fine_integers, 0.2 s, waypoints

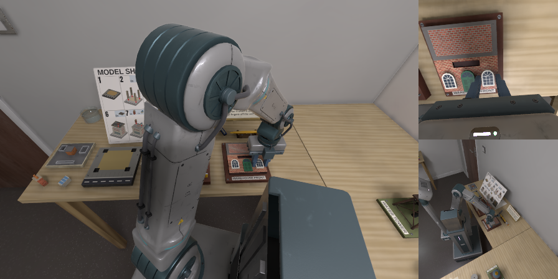R -140 -353 40, 0 0 -100, -96 -28 0, 33. Base. Head -76 46. Camera -57 72 570, 17 -67 -72, -97 -24 0
-14016,-35298,4021,-25114,18829,-11,3275,0,0,0,-13270,8042

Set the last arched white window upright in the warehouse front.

-14010,-35278,3990,-25109,18818,-17,4172,-6,-1,-4,-13263,8042
